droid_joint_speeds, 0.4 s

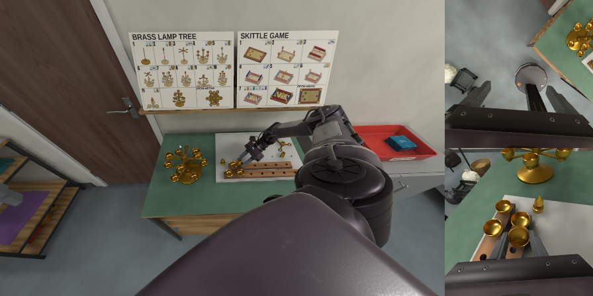R joints 56 67 -109 57 -20 60 28, 423 -436 51, 18 73 -66, 96 -28 -4, 40. L joints 161 38 -136 111 -81 49 144, 416 231 503, 0 0 -100, 0 -100 0, 110. Torso joints 846. Base. Head -39 50. Camera 115 -50 753, 50 -40 -77, -62 -78 0

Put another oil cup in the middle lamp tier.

[0.58, 0.42, -0.30, 0.58, -0.22, -0.26, 0.20, 0.73, 0.01, 0.01, 0.00, 0.01, 0.00, 0.00, 0.00, 0.00, -0.001, 0.000, 0.000, 0.000, 0.00, 0.00]
